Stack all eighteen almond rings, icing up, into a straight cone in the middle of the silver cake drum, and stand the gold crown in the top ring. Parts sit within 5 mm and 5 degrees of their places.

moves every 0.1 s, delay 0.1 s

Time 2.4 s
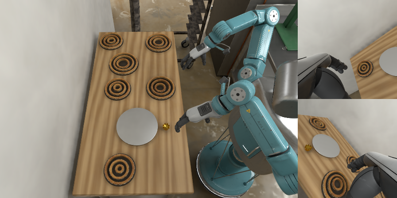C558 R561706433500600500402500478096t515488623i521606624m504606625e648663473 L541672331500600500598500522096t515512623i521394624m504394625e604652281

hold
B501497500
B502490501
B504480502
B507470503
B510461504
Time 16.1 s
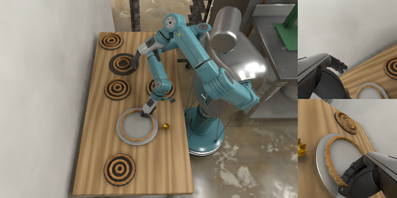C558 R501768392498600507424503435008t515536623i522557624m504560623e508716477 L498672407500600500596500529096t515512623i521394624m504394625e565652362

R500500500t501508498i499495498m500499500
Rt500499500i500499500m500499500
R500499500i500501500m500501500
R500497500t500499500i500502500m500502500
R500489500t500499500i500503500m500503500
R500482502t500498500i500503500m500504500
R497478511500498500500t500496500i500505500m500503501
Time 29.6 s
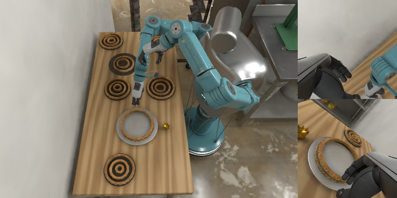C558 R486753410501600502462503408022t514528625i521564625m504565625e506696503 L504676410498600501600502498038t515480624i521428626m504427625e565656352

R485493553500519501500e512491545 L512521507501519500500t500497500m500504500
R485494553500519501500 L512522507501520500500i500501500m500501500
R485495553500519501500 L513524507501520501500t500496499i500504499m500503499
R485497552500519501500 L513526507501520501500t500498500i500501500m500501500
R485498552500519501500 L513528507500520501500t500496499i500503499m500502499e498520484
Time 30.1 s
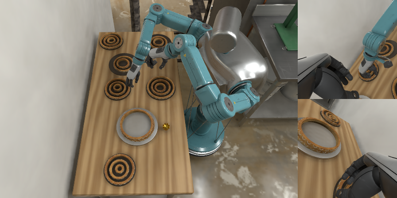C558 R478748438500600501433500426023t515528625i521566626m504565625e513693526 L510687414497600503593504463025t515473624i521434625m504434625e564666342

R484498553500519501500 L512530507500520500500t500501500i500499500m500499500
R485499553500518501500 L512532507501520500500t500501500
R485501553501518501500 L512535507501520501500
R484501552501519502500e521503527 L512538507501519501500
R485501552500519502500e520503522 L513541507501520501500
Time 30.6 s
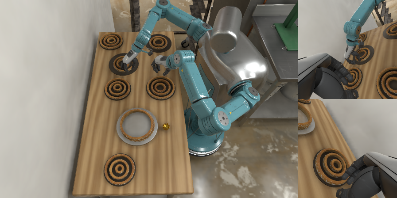C558 R470748466498600501412498453023t515528625i521566626m504565625e523696544 L517703418496600505574506433023t515472624i521435625m504434625e562678334

R485502553500519501500 L513546507501520501500
R485503553500519501500 L512550507501519501500
R485504553500519502500 L511555506500518500500e497533495
R485505553500519502500 L510557505500516500500
R485506553500519501500 L508557504500513500500
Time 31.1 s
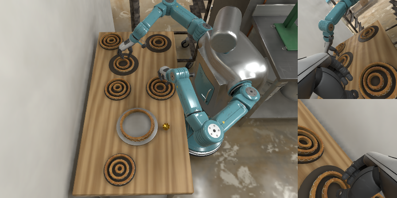C558 R462749493495600501401495485023t515528625i521566626m504565625e534699555 L523727422497600507546508412023t515472624i521434625m504434625e560695330

R484506552500519501500 L507557504501511500500
R484507552500519501500 L504556503500508501500
R485509552500519502500 L503553502500505501500
R486512552500519502500e506501504 L502541501e502520501
R485514551500518502500 L501528500
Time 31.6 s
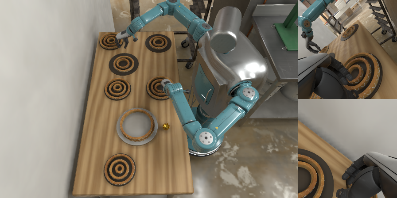C558 R454753521494600502402494520023t515528625i521566626m504565625e540702559 L526757423497600508529509405023t515472624i521434625m504434625e560714330

R486517548500517502500 L500514499500500500500
R488522542500515501500
R492522528501510501500
R496518514501505501500
R499511505
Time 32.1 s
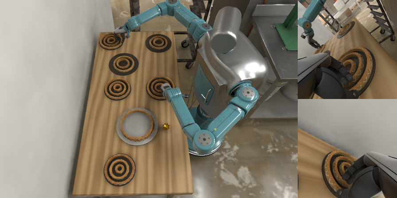C558 R448762543493600504411492546023t515528625i521566626m504565625e540704559 L527764423497600508529509405023t515472624i521434625m504434625e561717329

hold
R500500500500500500500
hold
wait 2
L500506500
L500512500
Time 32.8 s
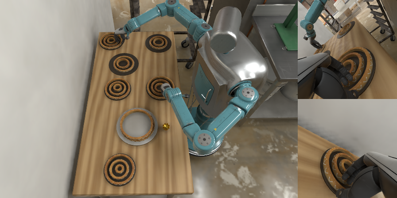C558 R448765545492600504412491547023t515528625i521566626m504565625e540704559 L527764423497600508529509405023t515472624i521434625m504434625e561717329

L500513500
L500510501
L500507501
L500507501
hold
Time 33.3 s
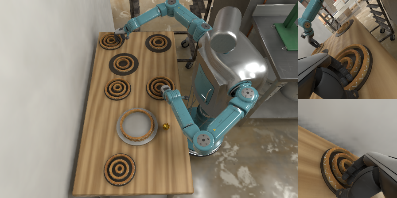C558 R448765544492600504412491547023t515528625i521566626m504565625e540704559 L527769424497600509529509405022t515472624i521434625m504435624e561720330

R499501500 Lm500498501
Lm500498501
Lm500498502
hold
hold
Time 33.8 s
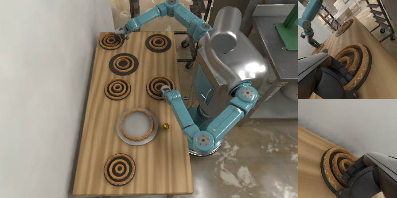C558 R448765544492600504412491547023t515528625i521566626m504565625e540704559 L527770424497600509529509405022t515472624i521434625m504435625e561721330

Lm500498501
L501502498501500500500t500496500i500504500m500505500
L501502496503500500500
L501502495504500501500m500507499
L501502496504500501500t500497500i500504500m500506499
L501501497503500501500t500497500i500504500m500506499
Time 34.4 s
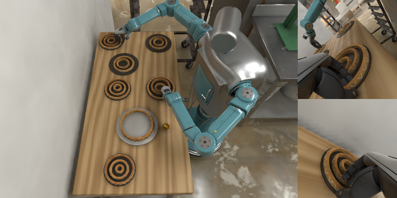C558 R448765545492600504412491547023t515528625i521566626m504565625e540704559 L527770423496599513529513405016t515469624i521438625m504438626e564722328

L501501498m500500499
Lt500500501i500504500m500499500
Lt500502500i500504500
Lt500496499i500503499m500503500
Lt501489496i499507497m500505498
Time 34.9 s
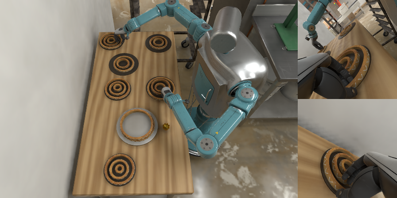C558 R448765545492600504412491547023t515528625i521566626m504565625e540704559 L527770422495599516529516406010t515467624i521442626m504440625e565723327

Lt502482494i499510495m500507497
Lt502484494
L500498500502500500500t502484495i500510496
L500493499504500501500
L500488499507500502500
L500485499509500503500
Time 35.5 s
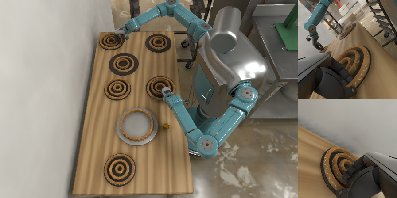C558 R448765544492600504412491547023t515528625i521566626m504565625e540704559 L527769422495598518529519406007t515464624i521443625m504442625e566723326

L500484498508500503500
L499484495506499502500
L495485488504496501500
L490488478502493500500
L486490467500489500500
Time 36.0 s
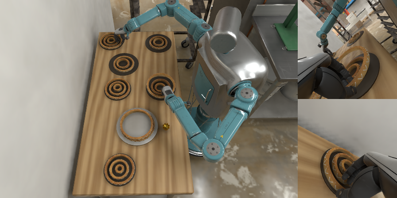C558 R448765545492600504412491547023t515528625i521566626m504565625e540704559 L526761420491595529530530410007t516464624i521442625m504442625e572722321

L482492458500487500500e524489483
L480494454500485500500e526489483
L479495452500485500500e525491486
L479495452500485500500e523493488
L479495452500484500500
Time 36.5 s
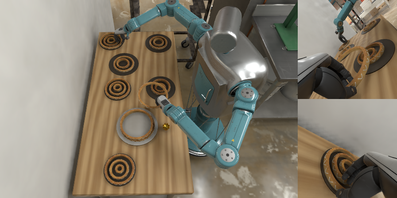C558 R448765544492600504412491547023t515528625i521566626m504565625e540704559 L517757399484595526550531419007t516464624i521442625m504442625e583718313

L479496452500484500500
L479497452499485500500
L480499455499485500500
L482501459500486500500
L486504468500489500500
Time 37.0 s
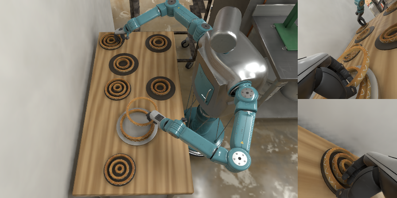C558 R448765544492600504412491547023t515528625i521566626m504565625e540704559 L506756374478595520570530436007t516464624i521442625m504442625e592715309

L491507479500493501500
L495507489499496501500
hold
L499501499
hold
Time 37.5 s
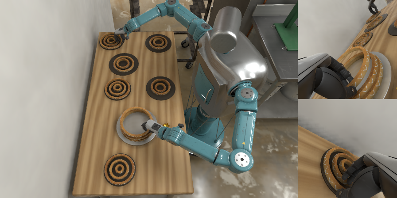C558 R448765544492600504412491547023t515528625i521566626m504565625e540704559 L501758364476595517578530444007t516464624i521442625m504442625e594716309

hold
R501505500 L500501501499500498500
R502510500 L500503501497500496500
R501511500 L499504501496500494500
R500509500 L499504501495500493500
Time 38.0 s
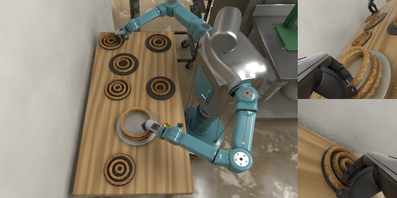C558 R448767545492600504412491547023t515528625i521566626m504565625e540705559 L501759364478596515578527444007t516464624i521442625m504442625e593716309

R500507501 L499503502494500492500
R500507501 L498503501493500491500e483491505
L498502502493500490500
Rm500502501 L498502501493500490500
R500502500 L498502501494500492500
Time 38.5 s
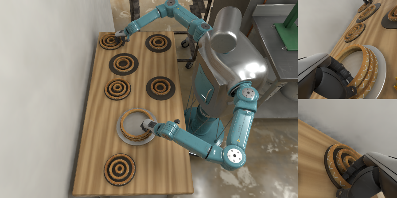C558 R448770545492600504412491547022t515528625i521566626m504564625e539705559 L501761364493600505581508442007t516464624i521443625m504442625e585713311

L498502501496500494500
Rm501503501 L499501501498500496500
hold
hold
hold
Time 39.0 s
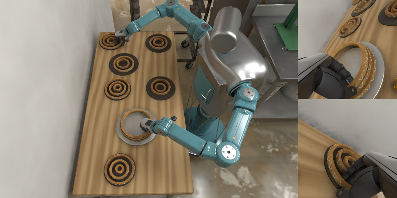C558 R448770545492600505412491547023t515528625i521566626m504566625e539705559 L501762364503600498581497442006t516465624i521443624m504443624e580711314

hold
R502502499501500502500t500507500i500494500m500496500 Lt500492497i499505498m500502499
R504502498502500504500m500495500 Lt500499500i500501500m500501500
R504502498502500504500i500494500 L500499500t500501500i500499500m500499500
R503502498502500504500t500507500i500501500m499495500 L500498500t500501500i500498500m500498500
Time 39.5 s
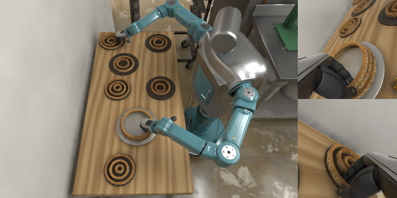C558 R449770544488599506413487547014t515533625i521561626m505563625e540706559 L501762364503600498581497442008t515466624i521443625m504443624e580711314

Rt500506500m499495500 L500491500t500501500i500497500m500497500
R501502500t500506500m500495500 L499483499t500502500i500497500m500497500
Rt501505498i500495499m500498499 L497479494500498501500t500505500i500495501m500494501
Rt502511495i500490497m501496497 L494480486500496501500i500495501
Rt502517492i499486495m500494496 L490483472500492501500m500496501
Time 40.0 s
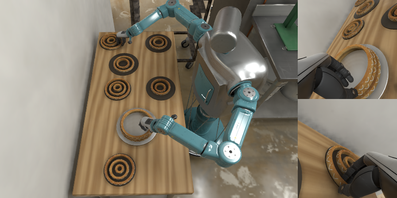C558 R449770544485599508413483546009t515537625i521561626m504560626e541706560 L500755362502600498582498443017t515470624i521438625m504437625e580709313

Rt502518493m500493497 L486486460501488502500i500497500m500498500
Ri499488496 L484492453501486503500
R500500501 L483497451501486503500e507498497
R501496501501500503500 L482502451501486503500e503499499
R501490500503500506500 L482506451501485504500e503502499
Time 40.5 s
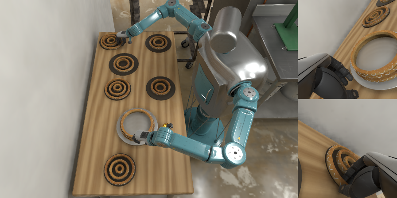C558 R449770544485599508413483546007t515538624i520559625m504560625e541706560 L492750341498600500593502462022t515472624i521434625m504435625e583707312

R501485499504500508500 L483511452501485504500
R501482498504500508500 L484516453501486503500
R502482495503499506500 L486521459501488503500
R504485489502497504500 L488525466500490503500
R507488475501492502500 L492524479499494502500
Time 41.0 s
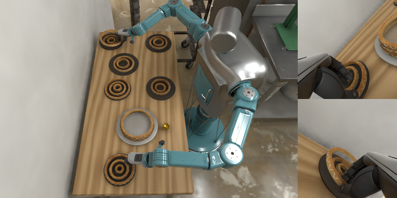C558 R450762543474595513415470544007t515538624i521560625m504560625e545706562 L483758317493600502599508486022t515472624i521434625m504435625e582710313

R511491463500489501500 L496519490500497501500
R514494453500486500500 L499511497
R516496448500484500500
R517497446500483500500e492496496
R517497447500483500500
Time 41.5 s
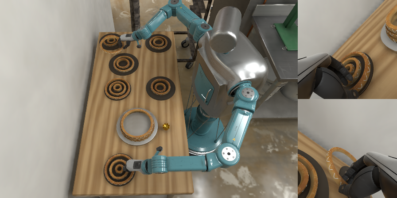C558 R456759520470595508408469523007t515538624i521560625m504560625e545706562 L482764313491600502599509490022t515472624i521434625m504435625e581714314

R516496446500484500500
R517497446500484499500
R516497446500483499500
R516497447500483500500
R516497447499484500500e480494485 L500500500
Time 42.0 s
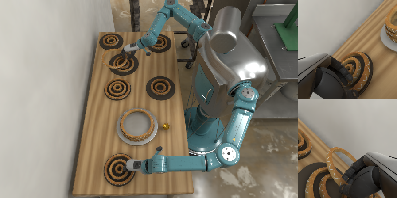C558 R464757492470595499405470495007t515538624i521560625m504560625e538704558 L482764313491600502599509490022t515472624i521434625m504435625e581714314

R516496447499484500500
R516496446500483500500
R516496446500483500500
R516496446500483500500e476494473
R516497446500484500500e476493471
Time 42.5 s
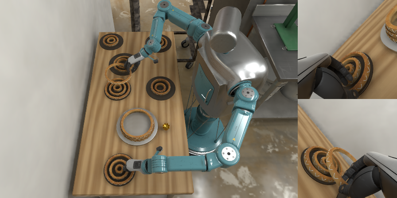C558 R473755464471595490410470468007t515538624i521560625m504560625e527702548 L482764313491600502599509490022t515472624i521434625m504435625e581714314

R516497447499484500500t501516494m501493497e478494470
R516496447499483500500e480496470
R516496447500483500500e480496465
R516497446500484500500e481495463
R515497446499484500500e484496463
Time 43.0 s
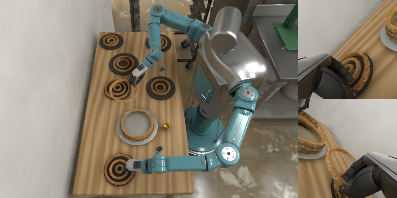C558 R481754435476595483424470443007t514538624i521560625m504560625e515699532 L482764313491600502599509490022t515472624i521434625m504435625e581714314

R516497446499483500500e486496462
R516498447499483500500e488497460
R515499447500484500500e490496459
R514499449500485500500e493496459
R514501455499486500500e495499463
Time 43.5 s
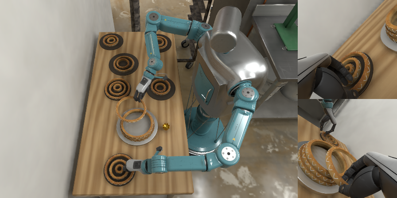C558 R489753407482596476444471423007t514538624i521560625m504560625e507696511 L482764313491600502599509490022t515472624i521434625m504435625e581714314

R510503467499490500500
R505505479499493500500
R502503490
hold
R501500500
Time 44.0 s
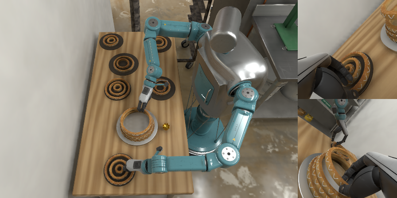C558 R493754394486595474455470416007t514538624i521560625m504560625e506696498 L482764313491600502599509490022t515472624i521434625m504435625e581714314

R500500500
hold
R500502500501500499500
R501507499504500498500
R501509499507500496500
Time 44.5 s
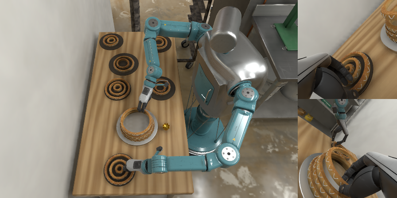C558 R493755394487596475454472416007t514538624i521560625m504560625e506697498 L482764313491600502599509490022t515472624i521434625m504435625e581714314

R500506498510500495500
R499502498512500494500t502516494m500492496
R498502497514500493500
R498502498513500493500e507482475
R499501498510500495500
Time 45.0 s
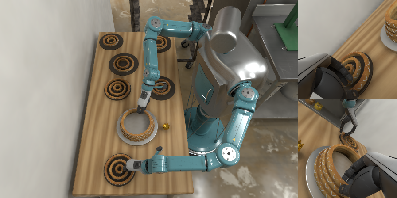C558 R493758393498600495453494412006t514537624i520559625m504559625e507689488 L482764313491600502599509490022t515472624i521434625m504435625e581714314

R500501499507500496500
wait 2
R500500500t502518493i500491497m500495498
hold
Rt501514495i500493497m500496498
Rt500505498i500498499m500499499
R500499500t500499500i500501500m500501500
Rt500499500i500502500
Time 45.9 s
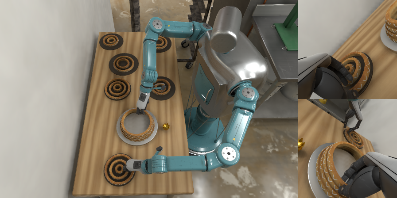C558 R493758393502600503453503412007t514536625i521558624m504558624e509686483 L482764313491600502599509490022t515472624i521434625m504435625e581714314

R500497500t500499500i499502500m500502500
R500490500t500498500i499503500m500503500
R499481502500501500500t500493499i500506500m500506500
R496477510500503501500t501493500m500505501
R491478521499507501500t501495500i501503501e503482520
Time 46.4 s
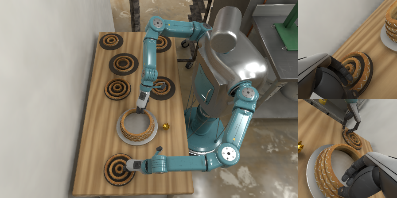C558 R493754394502600503452503412015t514533624i520562625m504562624e509684484 L482764313491600502599509490022t515472624i521434625m504435625e581714314

R485482535498511502500
R480488546498515502500
R477495552498517502500
R477500553499517502500e505495541
R477505553499517502500i500501500e506499540
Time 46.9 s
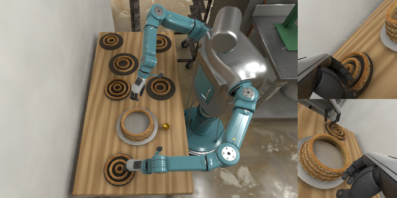C558 R485746412499600499435499424023t515528624i521565626m504565625e511678501 L482764313491600502599509490022t515472624i521434625m504435625e581714314

R477509553498517503500e506505538
R478514552498517503500e506510537
R479519550498517502500e506513533
R481526544499515502500e503521527
R484531536499512502500e501531524 Le500499500
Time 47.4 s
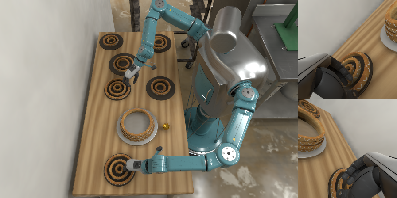C558 R473752439494600496415493448023t515528624i521566626m504565625e514681521 L482764313491600502599509490022t515472624i521434625m504435625e581714314

R490529523500508501500e499529516
R495523512e498519505
R498513504e499508502
Re500502501
R500501500
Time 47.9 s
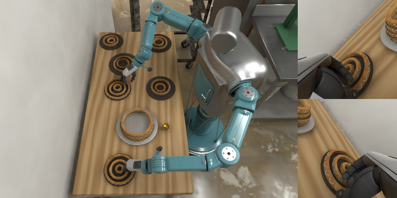C558 R469764450492600497409491458023t515527624i521566626m504565625e514692528 L482764313491600502599509490022t515472624i521434625m504435625e581714314

hold
hold
hold
R500505500499501500500
R501510500
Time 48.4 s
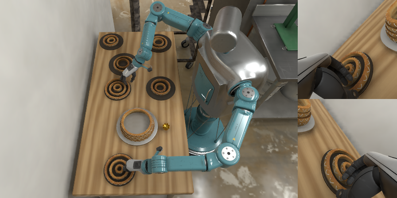C558 R469765450492600497409491458023t515527624i521566626m504565625e514692528 L482764313491600502599509490022t515472624i521434625m504435625e581714314

R500512500
R499509500
R499507500
R500506500
R500505500m501501501
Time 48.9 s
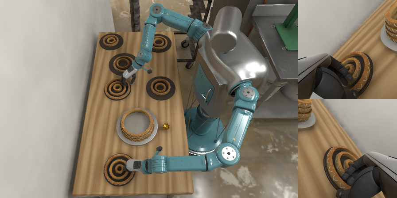C558 R468769450492600496409491459023t515527624i521566626m504565625e513695528 L482764313491600502599509490022t515472624i521434625m504435625e581714314

hold
Rm501502501
hold
Rm500502500
hold
R502502500500500501500t500506500i500494500m500496500
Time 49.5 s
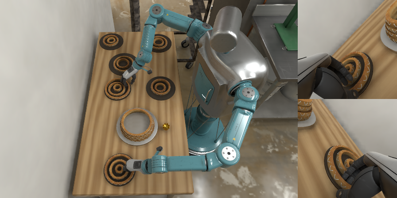C558 R468770450491600496409490459023t515527624i521566626m505565625e513695528 L482764313491600502599509490022t515472624i521434625m504435625e581714314

R503502501499500503500
R504502502498500504500i500494500
R504501502498500504500t500505500i500494500m500501500
R503501502498500503500t500504500i500494500
R502501501t500500499i500498499m500499500
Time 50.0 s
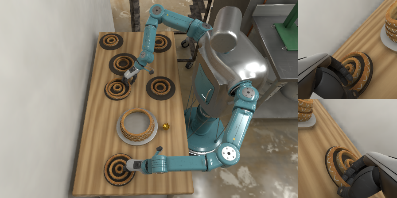C558 R470770451486599494410485460012t515534624i521560626m505562625e514697530 L482764313491600502599509490022t515472624i521434625m504435625e581714314

Rt501506498i499494497m500496499
Rt501513495i499490495m500494498
R500501500t502517494i499487495m500494498
hold
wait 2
R500498500500500502500
